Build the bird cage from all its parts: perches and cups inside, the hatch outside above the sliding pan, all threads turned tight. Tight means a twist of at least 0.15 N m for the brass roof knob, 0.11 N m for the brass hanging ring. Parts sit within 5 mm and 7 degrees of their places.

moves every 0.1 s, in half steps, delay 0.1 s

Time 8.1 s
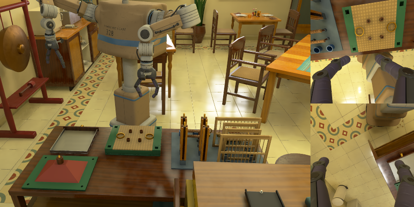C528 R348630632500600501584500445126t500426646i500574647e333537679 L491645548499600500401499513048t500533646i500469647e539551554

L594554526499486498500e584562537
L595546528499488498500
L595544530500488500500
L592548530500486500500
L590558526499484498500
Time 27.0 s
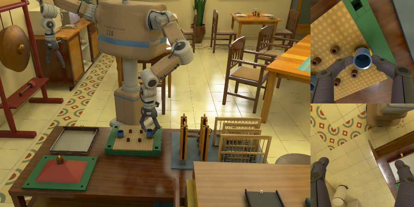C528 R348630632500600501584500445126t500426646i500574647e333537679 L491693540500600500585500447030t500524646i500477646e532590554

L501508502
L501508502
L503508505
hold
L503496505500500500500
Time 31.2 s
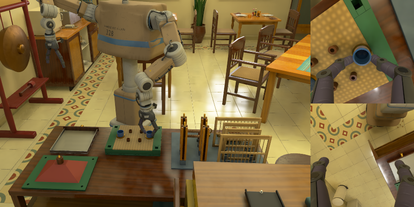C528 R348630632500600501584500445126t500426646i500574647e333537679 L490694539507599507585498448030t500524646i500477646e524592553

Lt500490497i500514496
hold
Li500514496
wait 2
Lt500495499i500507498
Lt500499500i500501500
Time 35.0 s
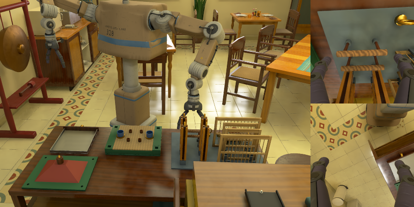C528 R348630632500600501584500445126t500426646i500574647e333537679 L547688541498599483600501494125t500571646i500430647e572574577

hold
hold
hold
L498498504
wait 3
L498508504499498498500
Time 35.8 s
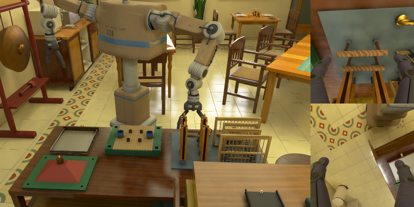C528 R348630632500600501584500445126t500426646i500574647e333537679 L546688541498599483600501494125t500571646i500430647e572574577

L499518506
L499520506499500498500
L500516504
L499508503
L499500503
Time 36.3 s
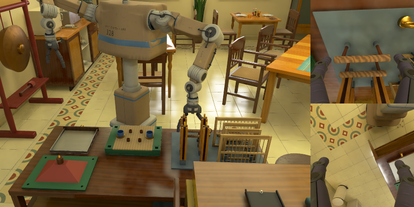C528 R348630632500600501584500445126t500426646i500574647e333537679 L546693542500598482600499495125t500571646i500430647e570576575

hold
Lt500494500i500505500
hold
Li500504500
Lt500498500i500504500
Lt500498500i500504500
Lt500498500i500504500
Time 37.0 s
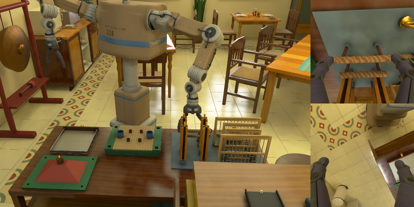C528 R348630632500600501584500445126t500426646i500574647e333537679 L546693542500598482600499495111t500564646i500436647e570577575

Lt500497500i500504500
Lt500498500i500499500
Lt500488502i500519502
Lt500475502i500540499
Lt500464499i500557492
Li500554492
Lt500462498i500555491
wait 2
L499470503
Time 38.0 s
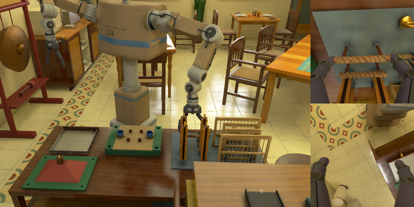C528 R348630632500600501584500445126t500426646i500574647e333537679 L546693542500598482600499495103t500560647i500441647e570577575

L498442504
L490418504500504500500
L479410501500512500500
L461432498500522500500
L441464497500532500500
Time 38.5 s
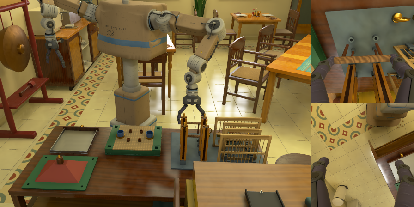C528 R348630632500600501584500445126t500426646i500574647e333537679 L544678542499598482600499491103t500560647i500441647e575569580

L432486493500536500500
L432494493500536500500
L434496497500536500500
L432494498500538500500
L432494498500538500500
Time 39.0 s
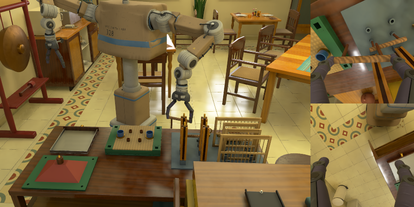C528 R348630632500600501584500445126t500426646i500574647e333537679 L527673540493598483592499460103t500560647i500441647e570572575

L432496498500536500500e462516462
L432496500501536502500
L432496500500536500500
L432498505500536500500
L433496507498536501500
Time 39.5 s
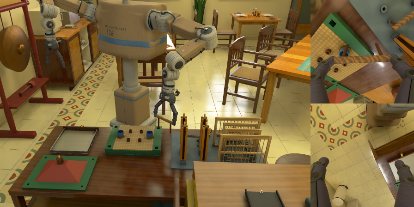C528 R348630632500600501584500445126t500426646i500574647e333537679 L509673539488598487572500431103t500560647i500441647e561577566

L433496507498536501500
L434496508500536500500
L433496507500536500500
L433496507500538500500
L432498505498538501500
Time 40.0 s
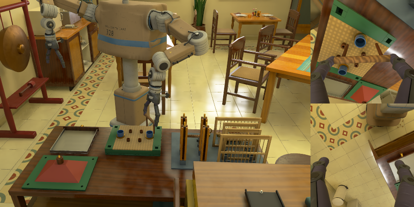C528 R348630632500600501584500445126t500426646i500574647e333537679 L490673540484598491545500411103t500560647i500441647e549581558

L433498507499536503500
L433496507501536502500
L433496507500536500500e434500478
L436504507498534501500
L444512505498530501500
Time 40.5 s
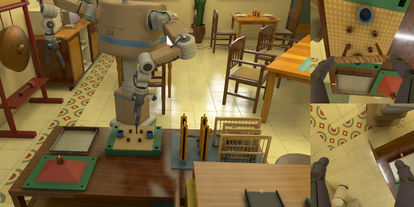C528 R348630632500600501584500445126t500426646i500574647e333537679 L472673541481598498511500401103t500560647i500441647e534583552

L464526503498520501500
L486534504500510500500
L500522504500502500500
hold
hold
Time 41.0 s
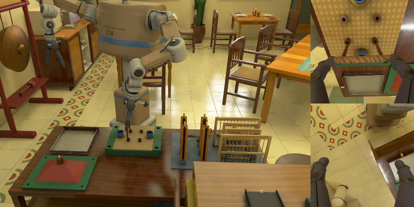C528 R347630632500600501584500445126t500426646i500574647e333537679 L463679541481598501495500400103t500560647i500441647e525587551

L501498502
hold
hold
L502500503
L505504504
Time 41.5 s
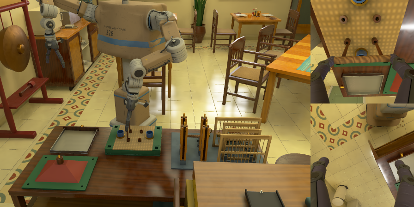C528 R347630632500600501584500445126t500426646i500574647e333537679 L463679541481598500496499400103t500560647i500441647e525587551

L505508504
L503508505
L502506503
L501506502
L501508502
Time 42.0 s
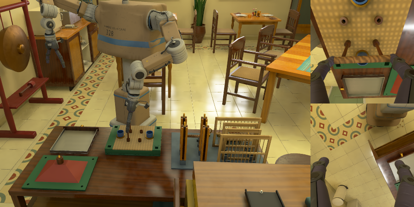C528 R348630632500600501584500445126t500426646i500574647e333537679 L464682542481598500496499400103t500560647i500441647e525588552

L501510502
L501510502
L501512502
L501512502
L504512502
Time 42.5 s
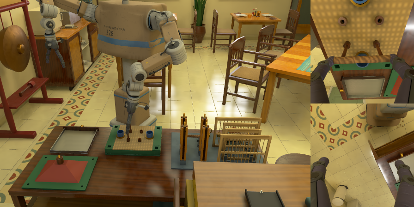C528 R347630632500600501584500445126t500426646i500574647e333537679 L464684542481598500496499400103t500560647i500440647e524589552

L504510502
hold
L504502502
L504498502
hold
hold
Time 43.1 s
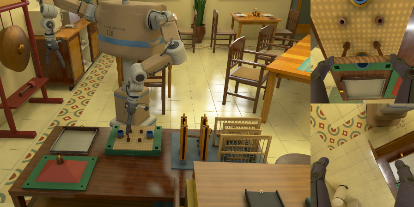C528 R347630632500600501584500445126t500426646i500574647e333537679 L464685542481598500496499400103t500560647i500441647e524590552

hold
L503498501t500481501i500530500
Lt500499500i500500501
Lt500502500i500498500
L502496503t500504500i500497500
L502496503t500508500i500494500
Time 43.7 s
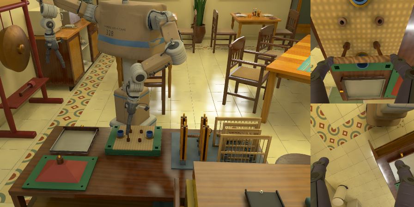C528 R347630632500600501584500445126t500426646i500574647e333537679 L464685542481598500496499400107t500562646i500438647e524590552

Li500494500
Lt500503500i500498500
Lt500499500
hold
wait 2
L506472501500498500500
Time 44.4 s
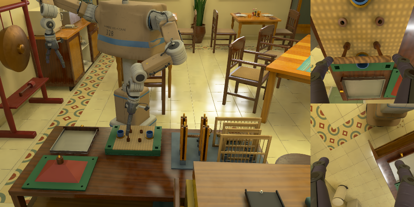C528 R348630632500600501584500445126t500426646i500574647e333537679 L464685542481598500496499400118t500568646i500433647e524590552

L514450500500494500500t500503500i500497500
L535454499500484500500
L556472495500472500500
L567488493500464500500
L567498491502464499500
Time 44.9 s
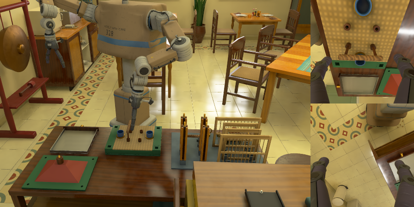C528 R347630632500600501584500445126t500426646i500574647e333537679 L471676541481598498508499400124t500571646i500430647e533585553

L569502490502464499500
L568504492500464500500
L568502492500464500500
L567500493500464500500
L568500492500464500500
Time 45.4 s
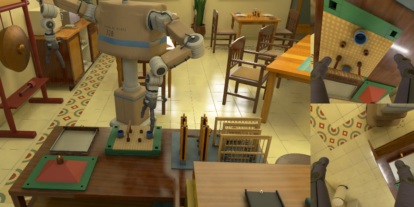C528 R348630632500600501584500445126t500426646i500574647e333537679 L489677538483598492541500409124t500571646i500430647e548583558

L568502492500464500500
L568502492500464500500
L567502493500464500500
L566500492500464500500
L566500492502464499500
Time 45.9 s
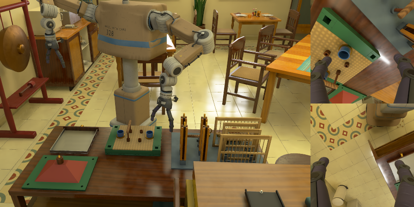C528 R348630632500600501584500445126t500426646i500574647e333537679 L508678535486598487569500428124t500571646i500430647e559580565

L567502493502464499500
L567502493500464500500
L566500492500464500500
L567502493500464500500
L565504495499464498500
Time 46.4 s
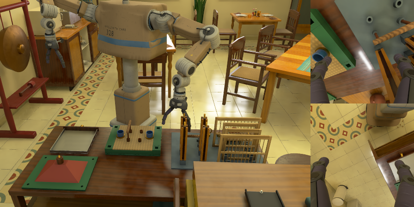C528 R348630632500600501584500445126t500426646i500574647e333537679 L526679532491598485589501455124t500571646i500430647e566577571

L562510494499464498500
L554520496500466500500
L547528499500468500500
L535528499499474498500
L523520500499482498500
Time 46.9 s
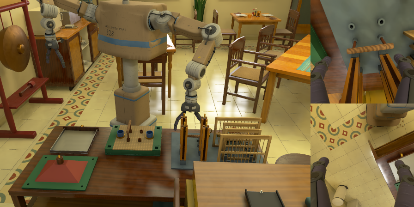C528 R348630632500600501584500445126t500426646i500574647e333537679 L542685530497599483599501486124t500571646i500430647e569576573

L511508503
L502500503500498500500
hold
hold
L500508504
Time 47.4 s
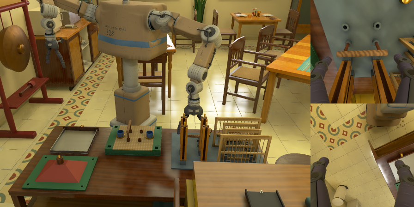C528 R348630632500600501584500445126t500426646i500574647e333537679 L546688530499599483600500495124t500571646i500430647e568577573

L500518504
L500520504
L499516503
L499508503
hold
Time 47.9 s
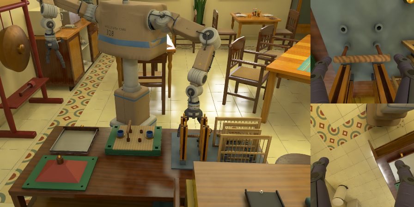C528 R348630632500600501584500445126t500426646i500574647e333537679 L546693530499599483600500494124t500571646i500430647e567580572

hold
Lt500494500i500504500
hold
Li500504500
Lt500498500i500504500
Lt500498500i500504500
Lt500498500i500504500
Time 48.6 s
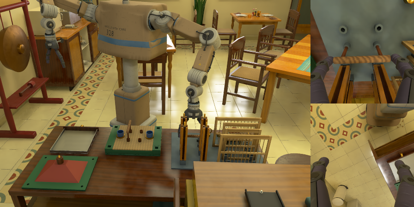C528 R348630632500600501584500445126t500426646i500574647e333537679 L546693530499599483600500494111t500564646i500437647e566580572

Lt500497500i500504500
Lt500497500i500499500
Lt500489502i500518502
Lt500475502i500540500
Lt500464499i500557492
hold
Lt500463498i500555491
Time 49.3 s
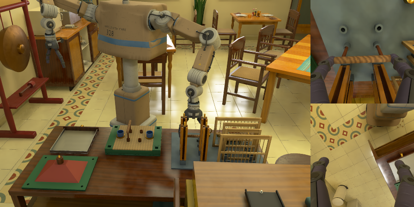C528 R348630632500600501584500445126t500426646i500574647e333537679 L546693530499599483600500494103t500561647i500441647e566580572

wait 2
L499470503
L498442504
L492418505500504500500
L484410508500512500500
L467432511500522500500
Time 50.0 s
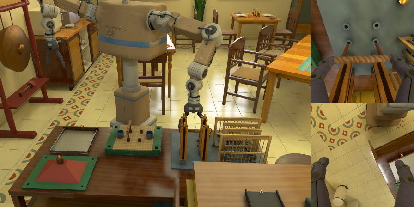C528 R348630632500600501584500445126t500426646i500574647e333537679 L545682531499598483600500493103t500560647i500441647e570575575

L452464514500532500500
L446486512500536500500
L444494516500538500500
L447496517501536502500
L447496517501536502500
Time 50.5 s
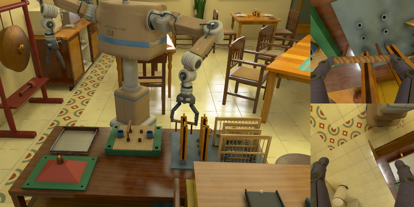C528 R348630632500600501584500445126t500426646i500574647e333537679 L533673533494598483594499466103t500560647i500441647e571572575

L445496518500538500500
L447496517500536500500
L446494515500536500500e478508476
L447494514498536501500e476506477
L446496512498538501500
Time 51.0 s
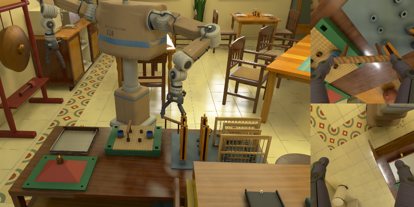C528 R348630632500600501584500445126t500426646i500574647e333537679 L519673537489598487577500436103t500560647i500441647e566575571

L448498511501536502500
L446496508501536502500
L442496506500536500500
L445496506500536500500
L445496506500536500500
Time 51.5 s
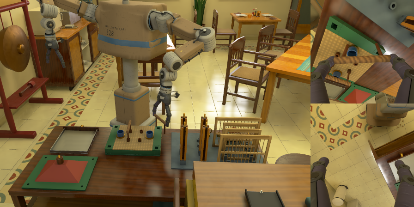C528 R348630632500600501584500445126t500426646i500574647e333537679 L504673539484598491550500414103t500560647i500441647e559578564

L447498505500536500500
L447498505498536501500
L445496506498536501500
L445498506500536500500
L447504505500536500500
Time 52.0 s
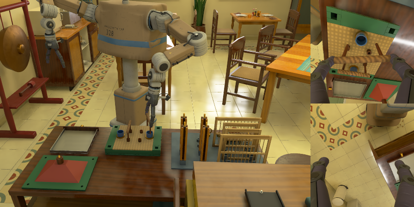C528 R348630632500600501584500445126t500426646i500574647e333537679 L489673540482598497518500402103t500560647i500441647e548582558

L451512505498532501500
L470524505498520501500
L489534505500508500500
L499524503
hold
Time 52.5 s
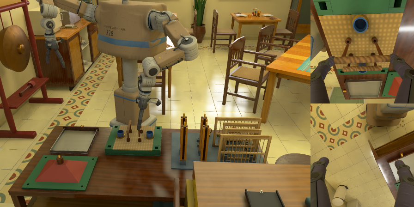C528 R347630632500600501584500445126t500426646i500574647e333537679 L479678541482598501495500400103t500560647i500441647e538586554

hold
hold
hold
L502500503
L503506505
L502508503
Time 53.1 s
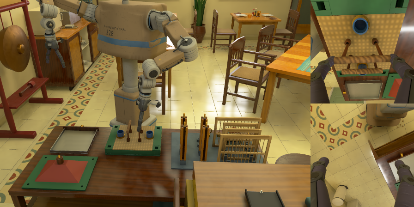C528 R348630632500600501584500445126t500426646i500574647e333537679 L479680541481598501495500400103t500560647i500441647e538587555

L502508503
L502508503
L501508502
L501510502
L501512502
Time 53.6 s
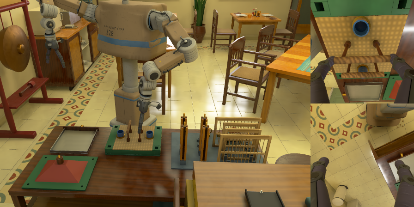C528 R348630632500600501584500445126t500426646i500574647e333537679 L479682541481598501496500400103t500560647i500440647e538588555

L501512502
L501514502
L502512503
L504508502
L504500502
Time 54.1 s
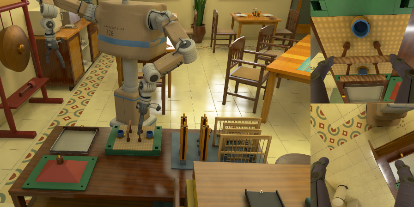C528 R347630632500600501584500445126t500426646i500574647e333537679 L479685541481598501496500400103t500560647i500440647e537589555

L504496502
hold
hold
hold
Lt500482501i500530500
Lt500499500i500500501
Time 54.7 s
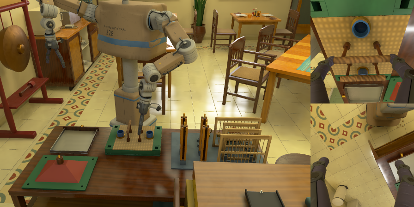C528 R348630632500600501584500445126t500426646i500574647e333537679 L479685541481598501495500400103t500560646i500440647e537589555

Lt500502500i500498500
Lt500504500i500496500
Lt500508500i500494500
Lt500506500i500494500
Lt500503500i500498500
Lt500499500
